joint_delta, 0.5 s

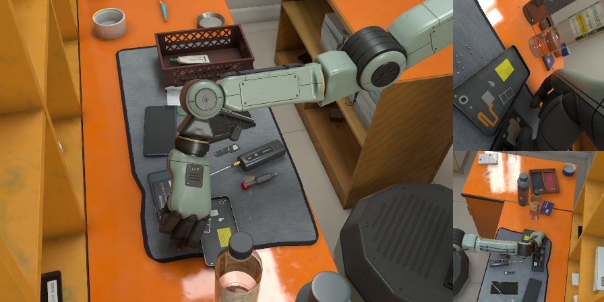R joints -49 56 37 38 -70 -101, 507 670 10, 30 30 -91, -71 70 0, 24, tips 22 26 128, 22 87 130, 8 52 90, -14 48 80. Torso joints 492. Camera 158 1075 818, 34 -58 -74, -85 -53 3

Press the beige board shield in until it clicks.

R500504609482410571501t500500501i500500500m500500499r500500500
